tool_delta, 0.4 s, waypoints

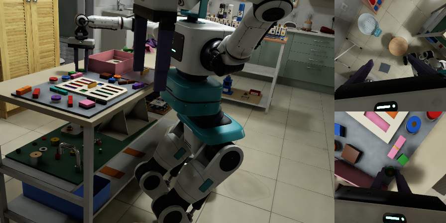R -416 474 1613, 0 100 0, -100 0 -4, 38. L -22 184 638, 0 100 0, -38 0 92, 128. Base. Camera 508, 4 38 92, 99 -10 0

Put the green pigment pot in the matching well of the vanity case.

R492495427500500501496 B500500500
